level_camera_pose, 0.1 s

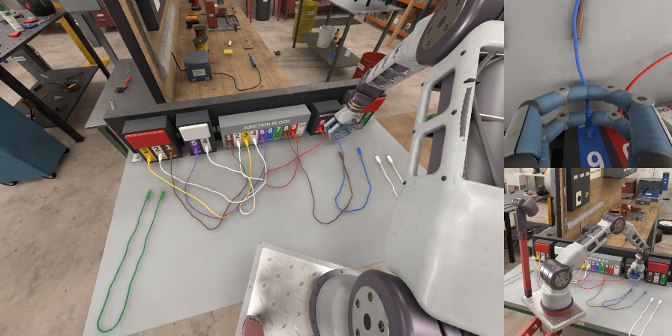R 377 560 572, -18 98 -3, -97 -18 -18, 0, tips 19 -6 129, 18 4 130, -18 11 129, -18 -10 129. Base. Head 16 55. Camera 594, 0 82 57, 100 0 0
R594640393482598497403482482000t500500500i500500500m500500500r500500500 B500500500 E500500

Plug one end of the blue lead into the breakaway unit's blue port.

R594640394482598497403482482000t500517487i500474477m500475482r500525481
